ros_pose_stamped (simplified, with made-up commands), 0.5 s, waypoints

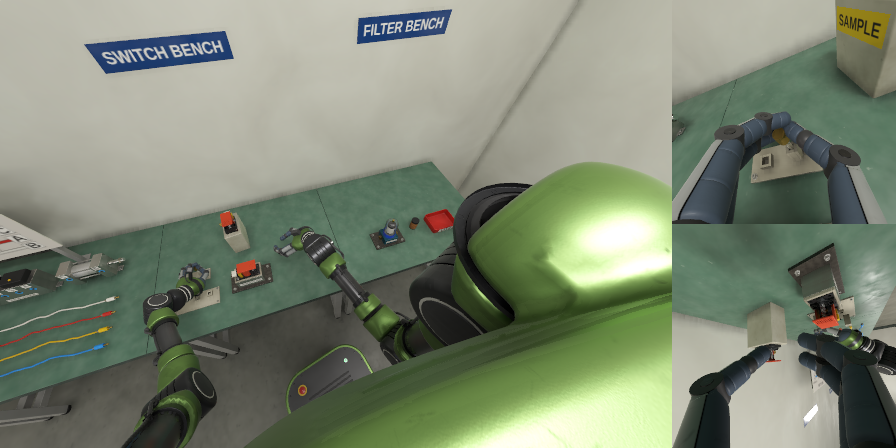R 580 -75 981, 54 61 -58, -74 67 1, 30, tips 0 -24 145, 12 23 147, -12 23 147. L 713 264 882, 90 -11 -43, -30 -85 -43, 0, tips 0 8 144, 12 -2 144, -12 -13 147. Base. Camera 96 -36 1732, 49 -29 -82, -51 -86 0
right_pose: {position: {x: 0.5800, y: -0.0755, z: 0.9805}, orientation: {x: -0.359, y: 0.812, z: 0.189, w: 0.418}}
right_gripper: {position: 0.0296}
right_thumb: {thumb_x: 0.0000, thumb_y: -0.0236, thumb_z: 0.1454}
right_index: {index_x: 0.0115, index_y: 0.0230, index_z: 0.1468}
right_middle: {middle_x: -0.0115, middle_y: 0.0230, middle_z: 0.1468}
left_pose: {position: {x: 0.7133, y: 0.2638, z: 0.8822}, orientation: {x: -0.805, y: 0.255, z: -0.526, w: 0.101}}
left_gripper: {position: 0.0000}
left_thumb: {thumb_x: 0.0000, thumb_y: 0.0078, thumb_z: 0.1444}
left_index: {index_x: 0.0115, index_y: -0.0016, index_z: 0.1436}
left_middle: {middle_x: -0.0115, middle_y: -0.0133, middle_z: 0.1474}
base: {forward: 0.0000, left: 0.0000, turn_left: 0.000}

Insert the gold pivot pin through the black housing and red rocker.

right_pose: {position: {x: 0.5801, y: -0.0755, z: 0.9805}, orientation: {x: -0.359, y: 0.812, z: 0.189, w: 0.419}}
right_gripper: {position: 0.0301}
right_thumb: {thumb_x: 0.0000, thumb_y: -0.0237, thumb_z: 0.1455}
right_index: {index_x: 0.0115, index_y: 0.0229, index_z: 0.1469}
right_middle: {middle_x: -0.0115, middle_y: 0.0233, middle_z: 0.1470}
left_pose: {position: {x: 0.6623, y: 0.2365, z: 0.9302}, orientation: {x: -0.653, y: 0.472, z: -0.543, w: 0.236}}
left_thumb: {thumb_x: 0.0000, thumb_y: -0.0017, thumb_z: 0.1400}
left_index: {index_x: 0.0115, index_y: 0.0007, index_z: 0.1426}
left_middle: {middle_x: -0.0115, middle_y: -0.0001, middle_z: 0.1423}
base: {forward: 0.0003, left: 0.0004, turn_left: 0.000}
